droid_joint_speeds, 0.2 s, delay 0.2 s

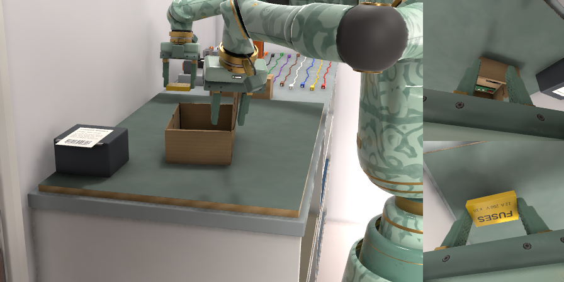R joints 104 46 -108 52 138 -90 -57, 625 -419 66, 2 17 -99, -100 7 -1, 69. L joints 114 69 -100 127 121 -80 0, 444 224 153, 13 -33 -93, 98 19 7, 40. Torso joints 233. Base. Camera 380 1358 478, 8 -95 -31, -100 -9 1

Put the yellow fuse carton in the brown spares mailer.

[0.35, 0.09, -0.02, 0.71, -0.01, -0.13, 0.65, 0.41, 0.01, 0.01, 0.00, 0.00, 0.01, 0.00, 0.00, 0.64, -0.002, 0.000, 0.000, 0.00]
